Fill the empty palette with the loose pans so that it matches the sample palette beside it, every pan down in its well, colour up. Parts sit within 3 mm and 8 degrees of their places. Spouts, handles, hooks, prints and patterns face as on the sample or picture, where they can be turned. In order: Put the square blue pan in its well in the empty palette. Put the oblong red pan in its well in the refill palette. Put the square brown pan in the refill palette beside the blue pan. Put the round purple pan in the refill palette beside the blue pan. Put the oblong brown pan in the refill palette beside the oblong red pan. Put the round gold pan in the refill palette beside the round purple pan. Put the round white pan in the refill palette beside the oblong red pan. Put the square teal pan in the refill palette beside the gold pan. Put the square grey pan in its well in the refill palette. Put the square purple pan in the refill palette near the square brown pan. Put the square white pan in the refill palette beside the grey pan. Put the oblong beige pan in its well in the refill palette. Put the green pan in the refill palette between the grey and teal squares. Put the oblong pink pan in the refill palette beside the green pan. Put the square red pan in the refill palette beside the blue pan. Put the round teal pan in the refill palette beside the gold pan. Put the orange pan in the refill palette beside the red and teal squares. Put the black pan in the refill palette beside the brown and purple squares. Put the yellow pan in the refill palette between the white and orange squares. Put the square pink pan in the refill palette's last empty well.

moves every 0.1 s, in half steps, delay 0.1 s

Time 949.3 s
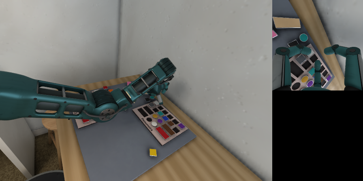C535 R542603386545583532584472454040t500472636i524514636m475514637e479579331

R500460500e500460500
R500462500e500460500
R500462500e500460500
R500460500e500460500
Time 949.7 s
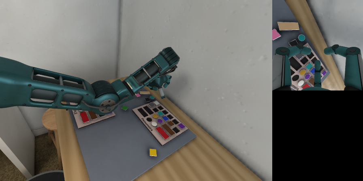C535 R542594386545583532584472454040t500472636i524514636m475514637e479570331

R500460500e500460500
R500460500e500460500
R500462500e500460500
R500468500e499462498
